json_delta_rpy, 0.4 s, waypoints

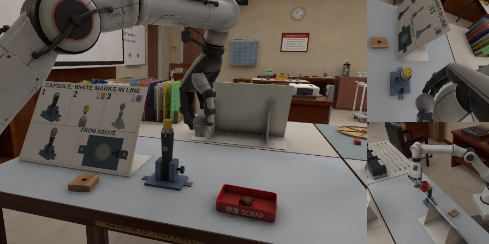R 692 -62 185, -10 -33 -94, 30 89 -34, 45, tips 21 33 176, 34 101 178, 9 100 178, -14 60 80, -31 59 72. Camera 40 -477 364, 78 58 -23, 60 -80 3

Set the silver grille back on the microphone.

{"arm": {"position": {"x": -45.9, "y": 40.9, "z": 56.7}, "rotation": {"roll": -0.2, "pitch": 1.1, "yaw": 26.7}, "grip": 0.22, "thumb": {"thumb_x": 0.9, "thumb_y": 15.9, "thumb_z": -3.6}, "index": {"index_x": -1.1, "index_y": -8.1, "index_z": -1.7}, "middle": {"middle_x": -0.1, "middle_y": -7.0, "middle_z": -2.3}, "ring": {"ring_x": -0.1, "ring_y": 0.6, "ring_z": -0.5}, "little": {"little_x": 0.5, "little_y": 0.1, "little_z": -0.5}}}
